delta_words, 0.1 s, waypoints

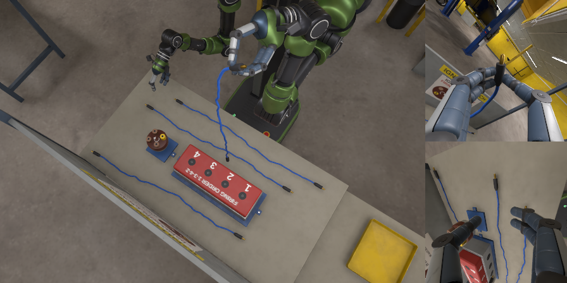R -341 1317 740, -25 90 -35, 51 43 74, 50, tips 0 -34 145, 12 33 146, -12 33 147. L 19 578 363, -60 3 -80, -58 -70 41, 8, tips 0 18 143, 12 -8 146, -12 -7 146. Base. Camera 2313, -6 95 32, 100 6 0

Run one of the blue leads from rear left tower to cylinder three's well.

R up 2 near 6 tipaway 1 close 1t500500500i500500500m500501500 L left 40 up 15 near 38 tipnear 1 ccw 2 tipright 1 close 8t500470484i500524487m500524487 B500500500
